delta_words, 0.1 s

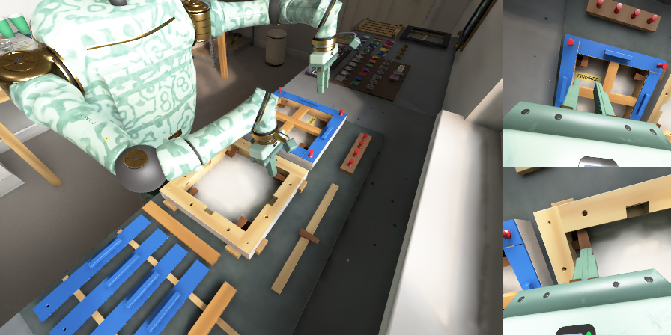R 67 513 426, 20 97 -13, -57 1 -82, 0. L 244 397 704, 18 98 -12, -57 0 -82, 26. Base. Camera 562, 1 76 65, 100 -1 0

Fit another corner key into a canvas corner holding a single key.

R right 9 near 9 tipnear 1 tipright 1 L right 1 down 1 near 1 tipaway 0
